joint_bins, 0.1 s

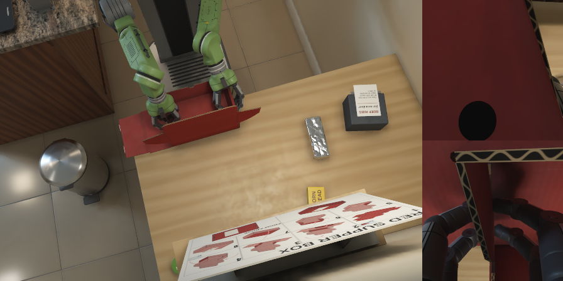R joints -10 -5 47 62 32 -110 -45, 563 -125 21, 25 -1 -97, 0 100 -1, 0, tips 19 -8 146, 18 6 138, -18 7 143, -18 -8 143. L joints -20 -19 42 77 -5 -73 -42, 582 118 32, 69 16 -70, -11 99 11, 22, tips 19 6 145, 18 -32 145, -18 -22 145, -18 6 145. Torso joints 764. Base. Camera 1058 0 1253, -30 0 -95, 26 96 -8

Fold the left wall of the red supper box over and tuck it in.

128 128 128 128 128 128 128 0 128 128 128 128 128 128 128 128 128 128 128 128 128 129 127 127 127 130 128 41 128 128 128 128 128 128 128 128 128 128 128 128 128 128 128 128
